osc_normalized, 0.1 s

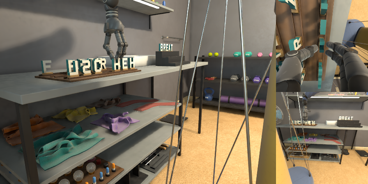R 592 2 896, -5 -1 -100, -100 -8 5, 24, tips 0 -24 176, 15 22 178, -15 22 178. Base. Camera -118 645 906, 64 -74 -21, -76 -65 -2

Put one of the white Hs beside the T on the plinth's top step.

[0.002, 0.000, -0.051, 0.000, 0.000, 0.000, 0.69, 0.000, 0.000, 0.000, 0.000, 0.000, 0.000, 0.000, 0.000, 0.000, 0.000, 0.000, 0.000]
